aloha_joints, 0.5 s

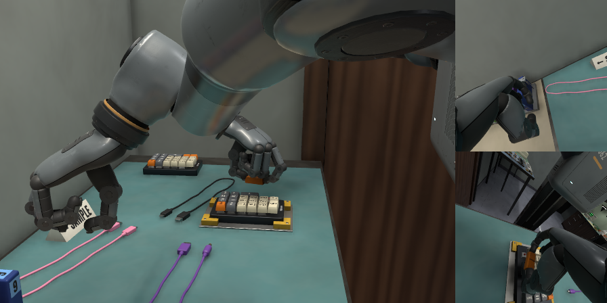R joints 69 67 -70 111 124 -91 -104, 427 -166 57, 0 2 -100, -94 34 0, 18, tips 16 23 107, 26 69 109, 6 44 66, -13 41 59. L joints 82 81 -93 129 49 -73 103, 561 224 108, 1 1 -100, -90 -43 -1, 9, tips 17 -28 108, 26 -64 109, 6 -44 74, -13 -40 67. Torso joints 575. Camera 243 672 348, 26 -93 -26, -96 -27 0
[1.434, 1.413, -1.615, 2.256, 0.857, -1.282, 1.791, 0.09, 0.017, -0.028, 0.108, 0.026, -0.064, 0.109, 0.006, -0.044, 0.074, -0.013, -0.040, 0.067, 1.207, 1.167, -1.229, 1.941, 2.166, -1.586, -1.818, 0.18, 0.016, 0.023, 0.107, 0.026, 0.069, 0.109, 0.006, 0.044, 0.066, -0.013, 0.041, 0.059, 0.575]

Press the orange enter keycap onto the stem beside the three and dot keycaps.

[1.437, 1.415, -1.613, 2.257, 0.862, -1.284, 1.789, 0.10, 0.017, -0.028, 0.108, 0.025, -0.064, 0.109, 0.006, -0.044, 0.075, -0.013, -0.040, 0.066, 1.223, 1.120, -1.276, 2.038, 2.092, -1.681, -1.989, 0.15, 0.017, 0.025, 0.106, 0.026, 0.065, 0.108, 0.006, 0.044, 0.066, -0.013, 0.041, 0.059, 0.574]
